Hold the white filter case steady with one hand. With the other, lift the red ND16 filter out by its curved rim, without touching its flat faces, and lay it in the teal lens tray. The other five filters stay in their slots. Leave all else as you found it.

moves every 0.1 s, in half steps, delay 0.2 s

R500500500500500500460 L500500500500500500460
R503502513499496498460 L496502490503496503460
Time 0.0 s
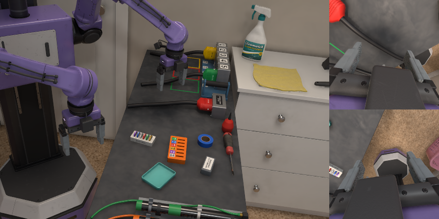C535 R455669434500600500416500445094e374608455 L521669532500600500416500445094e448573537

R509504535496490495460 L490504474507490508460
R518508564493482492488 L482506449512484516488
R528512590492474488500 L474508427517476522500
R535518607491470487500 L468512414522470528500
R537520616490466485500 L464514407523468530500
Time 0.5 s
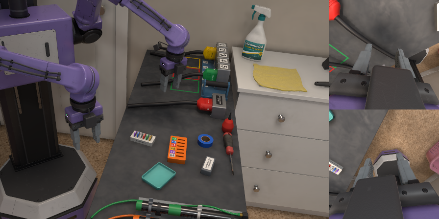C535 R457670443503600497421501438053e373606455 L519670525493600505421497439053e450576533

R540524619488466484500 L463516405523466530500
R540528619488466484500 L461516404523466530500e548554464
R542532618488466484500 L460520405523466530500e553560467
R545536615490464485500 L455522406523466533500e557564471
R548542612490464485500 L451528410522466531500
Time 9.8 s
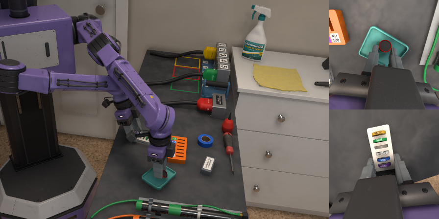C535 R491701489534593488468499405041e394635471 L513699441508600497469500405025e460625507

L494510502
hold
L497504500500500500508
hold
hold
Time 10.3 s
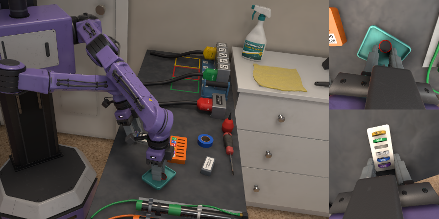C535 R491701489534593488468499405041e394635471 L512701441508600497469500405026e459625507

hold
hold
hold
R500500500500500500512 L500500500500500500510
L500500500500500500507
hold
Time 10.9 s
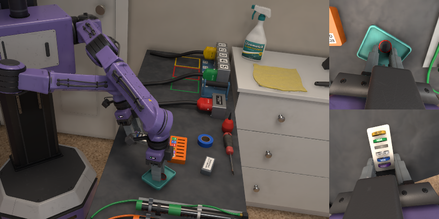C535 R491701489534593488468499405054e394635471 L512701441508600497469500405036e459625507

hold
hold
L498500501e508492503
Le518486508
Le529482512
L500500500e532484515
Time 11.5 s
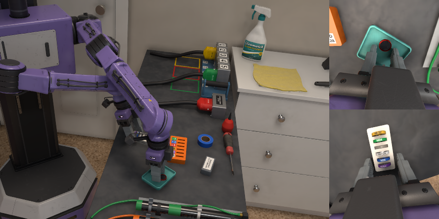C535 R491701489534593488468499405053e394635471 L512701441508600497469500405033e460624508

Le534488515
Le534492515
Le533494516
R498498501 L500498500e532496515
R491492502 L500494500
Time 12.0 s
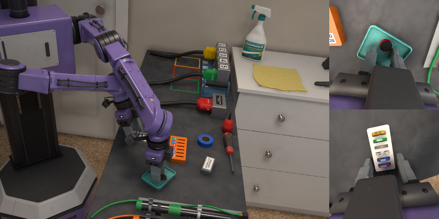C535 R491701489534593488468499405053e394635471 L512702441508600497469500405033e466621511

R481480506 L500486500
R467464510 L500466500
R451446516 L499444498
R433430524 L500416500
R423418527 L498398501
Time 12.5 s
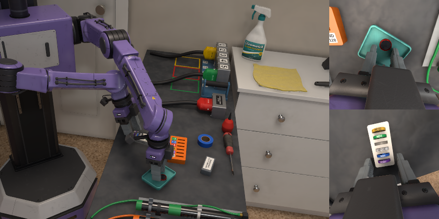C535 R488698490534593488468499405053e391631467 L512699441508600497469500405033e469618513

R425420526 L498398501
R435432522 L498412501
R458456516 L500442500
hold
hold
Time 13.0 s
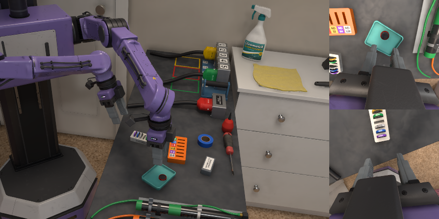C535 R474683495535593488468500405053e383619459 L512680441508600497469500405033e468610515

hold
hold
hold
hold
hold
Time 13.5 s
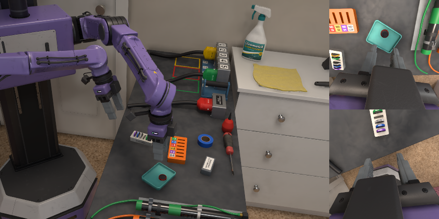C535 R473681495534593488468499405053e383619459 L512678441508600497469500405033e468610515

hold
hold
hold
hold
hold
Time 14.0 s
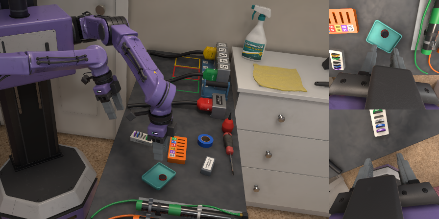C535 R473681495534593488468499405053e383619459 L512678441508600497469500405033e468610515

done
